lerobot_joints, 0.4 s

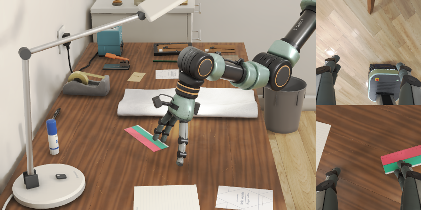R joints 46 3 68 -3 -96 109, 698 -278 745, 32 -8 -94, -36 -93 -4, 126, tips 0 -75 146, 12 74 147, -12 70 148. L joints 26 0 85 0 -111 90, 544 238 638, 0 0 -100, 0 -100 0, 126, tips 0 75 145, 12 -74 147, -12 -74 147. Torso joints 515. Camera 1500 615 1429, -59 -69 -42, -75 66 -2
{"right_j1.pos": 46.1, "right_j2.pos": 2.6, "right_j3.pos": 68.5, "right_j4.pos": -2.5, "right_j5.pos": -95.8, "right_j6.pos": 109.1, "right_grip.pos": 100, "right_thumb_x.pos": 0.0, "right_thumb_y.pos": -75.0, "right_thumb_z.pos": 145.5, "right_index_x.pos": 11.5, "right_index_y.pos": 74.0, "right_index_z.pos": 146.6, "right_middle_x.pos": -11.5, "right_middle_y.pos": 70.1, "right_middle_z.pos": 147.7, "left_j1.pos": 25.8, "left_j2.pos": 0.0, "left_j3.pos": 85.2, "left_j4.pos": -0.1, "left_j5.pos": -111.0, "left_j6.pos": 90.0, "left_grip.pos": 100, "left_thumb_x.pos": 0.0, "left_thumb_y.pos": 75.1, "left_thumb_z.pos": 145.4, "left_index_x.pos": 11.5, "left_index_y.pos": -74.1, "left_index_z.pos": 146.5, "left_middle_x.pos": -11.5, "left_middle_y.pos": -74.1, "left_middle_z.pos": 146.5, "t1.pos": 514.9}

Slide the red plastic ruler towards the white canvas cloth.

{"right_j1.pos": 47.1, "right_j2.pos": 3.0, "right_j3.pos": 69.7, "right_j4.pos": -1.7, "right_j5.pos": -97.5, "right_j6.pos": 109.1, "right_grip.pos": 100, "right_thumb_x.pos": 0.0, "right_thumb_y.pos": -74.4, "right_thumb_z.pos": 145.8, "right_index_x.pos": 11.5, "right_index_y.pos": 73.7, "right_index_z.pos": 146.7, "right_middle_x.pos": -11.5, "right_middle_y.pos": 72.8, "right_middle_z.pos": 146.9, "left_j1.pos": 25.8, "left_j2.pos": 0.0, "left_j3.pos": 85.3, "left_j4.pos": -0.1, "left_j5.pos": -111.0, "left_j6.pos": 90.0, "left_grip.pos": 100, "left_thumb_x.pos": 0.0, "left_thumb_y.pos": 75.2, "left_thumb_z.pos": 145.4, "left_index_x.pos": 11.5, "left_index_y.pos": -74.1, "left_index_z.pos": 146.5, "left_middle_x.pos": -11.5, "left_middle_y.pos": -74.1, "left_middle_z.pos": 146.5, "t1.pos": 515.0}
